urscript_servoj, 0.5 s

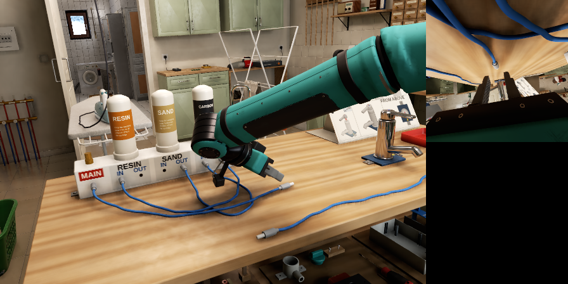R joints -49 8 107 -45 92 124, 559 327 54, 32 -72 -62, 91 41 0, 30. Base. Camera -196 543 398, 95 -8 -30, -10 -99 -6
servoj([-0.8508, 0.1393, 1.8596, -0.7925, 1.6110, 2.1685])
rq_move(184)
set_base([0.000, 0.000, 0.0000])

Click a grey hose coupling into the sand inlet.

servoj([-0.8132, 0.1425, 1.9217, -0.8093, 1.5412, 2.1915])
set_base([0.000, 0.000, -0.0002])
